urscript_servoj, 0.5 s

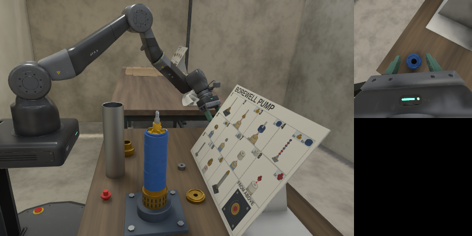R joints -19 66 64 -53 50 -72, 772 58 786, 38 -52 -77, -81 -59 0, 68. Torso joints 387. Base. Camera 406 -839 1129, 18 92 -33, 98 -17 6
servoj([-0.3304, 1.1500, 1.1218, -0.9242, 0.8800, -1.2516])
rq_move(97)
set_torso([0.387])
set_base([0.000, 0.000, 0.0000])

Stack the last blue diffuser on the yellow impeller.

servoj([-0.3269, 1.1485, 1.1254, -0.9264, 0.8769, -1.2515])
